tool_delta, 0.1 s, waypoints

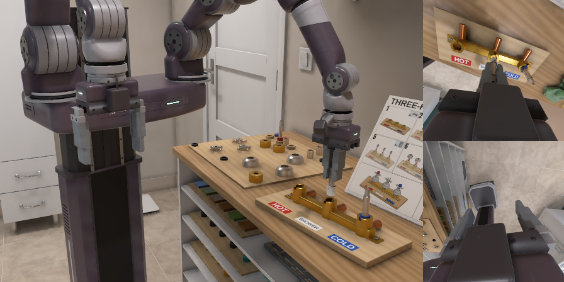R -177 231 720, 0 100 0, -76 0 -65, 94. L 281 364 936, -1 100 0, 65 1 -76, 13. Base. Camera 491, 0 29 96, 100 1 0

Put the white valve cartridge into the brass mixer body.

R500500500500500500500 L500500501500500500487 B500500500
